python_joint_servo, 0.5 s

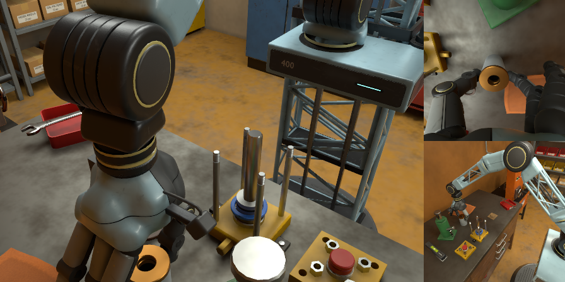R joints -1 41 8 84 -6 56 12, 818 91 981, 0 1 -100, 100 -1 0, 49, tips 0 -39 175, 30 107 170, 0 34 177, -30 107 170. Torso joints 491. Base. Camera 1010 342 1398, -65 -49 -58, -61 79 0
arm.servo_j([-0.023, 0.714, 0.144, 1.461, -0.105, 0.974, 0.207])
arm.gripper.move(0.049)
arm.move_thumb(0.000, -0.039, 0.175)
arm.move_index(0.030, 0.107, 0.170)
arm.move_middle(0.000, 0.034, 0.177)
arm.move_ring(-0.030, 0.107, 0.170)
torso.move(0.491)
base.move(0.000, 0.000, 0.000)

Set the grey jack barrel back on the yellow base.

arm.servo_j([-0.023, 0.696, 0.146, 1.451, -0.102, 1.000, 0.205])
arm.gripper.move(0.035)
arm.move_thumb(0.000, -0.014, 0.169)
arm.move_index(0.030, 0.099, 0.175)
arm.move_middle(0.000, -0.001, 0.165)
arm.move_ring(-0.030, 0.099, 0.175)
